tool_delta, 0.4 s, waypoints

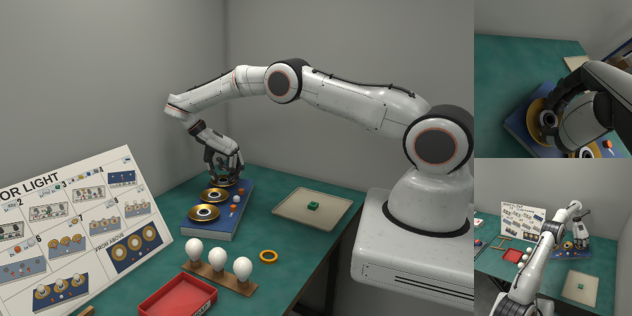R -55 531 1141, 0 100 0, 100 0 3, 31, tips 21 39 177, 34 91 178, 9 93 178, -14 57 91, -30 56 82. Base. Camera 594, 0 37 93, 100 1 0

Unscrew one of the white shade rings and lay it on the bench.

R500500502500501434485t501508498i500498500m500497499r500501497l500500497 B500500500
